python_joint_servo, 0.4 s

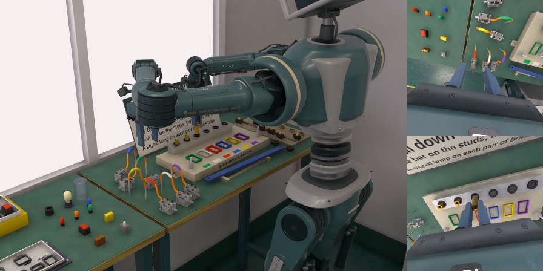R joints 76 6 -84 64 -105 89 -122, 529 4 114, 0 0 -100, 0 -100 0, 14. L joints 117 79 -116 119 -86 88 -141, 370 360 214, 0 1 -100, 1 -100 -1, 42. Torso joints 496. Base. Camera -692 1211 849, 64 -65 -42, -71 -70 0
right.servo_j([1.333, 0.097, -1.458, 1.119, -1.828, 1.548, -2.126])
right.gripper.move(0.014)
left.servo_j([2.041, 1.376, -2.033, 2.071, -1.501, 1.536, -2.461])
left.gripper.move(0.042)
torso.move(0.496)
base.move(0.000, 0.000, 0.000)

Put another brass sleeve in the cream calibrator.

right.servo_j([1.329, 0.099, -1.460, 1.118, -1.830, 1.542, -2.128])
right.gripper.move(0.008)
